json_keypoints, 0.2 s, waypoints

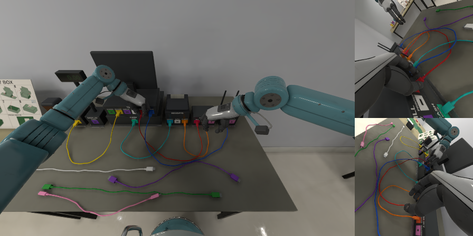R 440 -138 154, 9 -3 -100, 34 94 0, 24, tips 16 27 124, 21 66 126, 4 66 125. L 579 179 111, 13 -3 -99, 11 99 -1, 6, tips 20 -36 124, 26 -56 126, 5 -57 126. Base. Head 0 46. Camera 144 0 519, 70 0 -71, 0 -100 0
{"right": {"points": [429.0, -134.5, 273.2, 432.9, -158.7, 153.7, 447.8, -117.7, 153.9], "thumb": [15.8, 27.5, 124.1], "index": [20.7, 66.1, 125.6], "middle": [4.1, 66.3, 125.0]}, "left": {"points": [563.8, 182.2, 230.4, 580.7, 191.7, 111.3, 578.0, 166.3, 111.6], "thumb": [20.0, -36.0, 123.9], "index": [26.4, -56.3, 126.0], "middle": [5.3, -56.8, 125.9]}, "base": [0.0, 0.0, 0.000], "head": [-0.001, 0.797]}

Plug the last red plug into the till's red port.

{"right": {"points": [431.8, -134.5, 272.1, 435.2, -159.0, 152.6, 450.4, -117.4, 152.7], "thumb": [16.4, 27.7, 124.1], "index": [21.1, 66.6, 125.6], "middle": [4.5, 66.9, 125.3]}, "left": {"points": [573.9, 184.2, 229.1, 592.6, 191.0, 110.4, 590.7, 171.1, 110.6], "thumb": [18.6, -61.7, 112.7], "index": [19.4, -37.3, 118.0], "middle": [4.9, -46.7, 121.2]}, "base": [0.2, 0.0, 0.000], "head": [0.001, 0.797]}
